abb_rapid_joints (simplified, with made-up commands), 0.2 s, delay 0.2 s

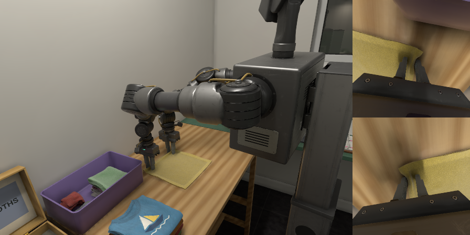R joints 82 -7 -123 49 -62 18 57, 585 -53 15, -7 0 -100, -100 -7 7, 23. L joints 85 5 -124 65 -58 13 68, 573 122 15, -7 0 -100, 99 7 -7, 22. Torso joints 763. Base. Camera -161 784 662, 59 -71 -37, -78 -63 -4
T_ROB_R: MoveAbsJ [82.5,-6.9,-123.5,48.9,-61.9,18.1,57.2], v10, fine, tool0;
T_ROB_R: g_MoveTo 23.2;
T_ROB_L: MoveAbsJ [85.2,4.8,-123.8,64.6,-58.3,13.1,67.9], v10, fine, tool0;
T_ROB_L: g_MoveTo 21.9;
Set_torso [762.8];
Set_base [0.0,0.0,0.0];

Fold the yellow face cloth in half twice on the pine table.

T_ROB_R: MoveAbsJ [82.4,-6.6,-123.0,50.2,-62.3,17.3,57.9], v30, fine, tool0;
T_ROB_R: g_MoveTo 15.1;
T_ROB_L: MoveAbsJ [85.1,5.4,-123.4,65.7,-58.3,12.7,68.3], v30, fine, tool0;
T_ROB_L: g_MoveTo 13.8;
